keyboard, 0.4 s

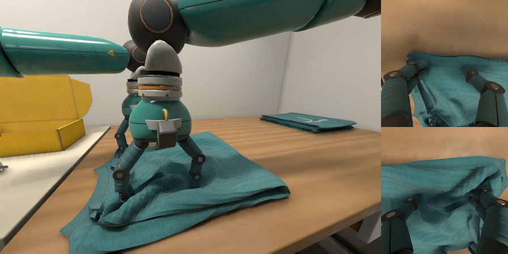R -45 158 196, -2 100 -1, -95 -2 -32, 94, tips 0 -55 146, 12 56 146, -12 56 147. L -134 156 357, -2 100 -1, 95 3 30, 64, tips 0 41 145, 12 -40 147, -12 -40 146. Base. Head 0 15. Camera 182, 0 26 97, 100 0 0

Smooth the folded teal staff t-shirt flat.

R> a4 s1 z17 thumb 0 -6 -1 index 0 5 0 middle 0 4 0 L> a4 s1 z19 thumb 0 6 0 index 0 -5 0 middle 0 -6 0
